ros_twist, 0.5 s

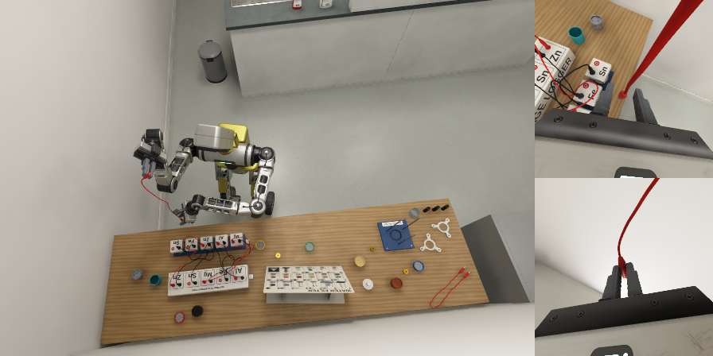R 417 -132 1560, 91 31 27, 2 62 -79, 11. L 438 -180 1024, 29 -58 -76, -91 -42 -2, 35. Base. Camera 776 415 2467, -40 -11 -91, -16 99 -5

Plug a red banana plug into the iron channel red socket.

right_twist: {linear: {x: 0.038, y: 0.025, z: -0.035}, angular: {x: -0.03, y: 0.01, z: 0.00}}
right_gripper: {position: 0.000}
left_twist: {linear: {x: 0.038, y: 0.030, z: -0.006}, angular: {x: 0.07, y: 0.06, z: 0.17}}
left_gripper: {position: 0.000}
cmd_vel: {linear: {x: 0.000, y: 0.000}, angular: {z: 0.000}}
